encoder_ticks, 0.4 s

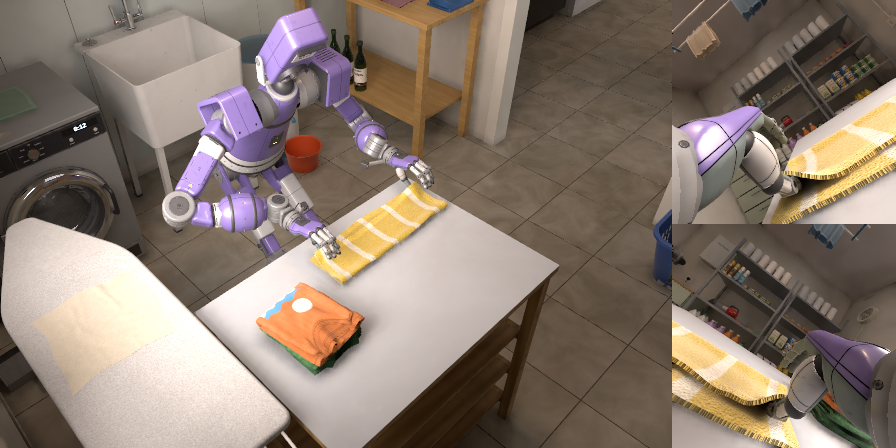R joints 62 65 -65 131 -36 -63 96, 532 -206 863, 74 0 -67, 67 0 74, 58, tips 15 11 124, 21 83 126, 4 83 125, -13 83 122. L joints 24 37 -15 134 -25 -44 55, 518 202 865, 74 -1 -67, -67 0 -74, 57, tips 15 -11 124, 21 -83 125, 4 -83 125, -13 -82 122. Torso joints 339. Base. Camera 1480 -1016 2102, -56 49 -67, 68 73 -3
2754,2785,1311,3540,1637,1330,3142,58,15,11,124,21,83,126,4,83,125,-13,83,122,2318,2465,1874,3570,1760,1553,2673,57,15,-11,124,21,-83,125,4,-83,125,-13,-82,122,339,0,0,2048

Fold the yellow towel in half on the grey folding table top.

2762,2784,1316,3539,1650,1333,3135,59,15,9,124,21,83,126,4,83,125,-13,84,122,2331,2469,1872,3569,1771,1545,2668,58,15,-10,124,21,-83,125,4,-83,125,-12,-84,121,339,0,0,2048
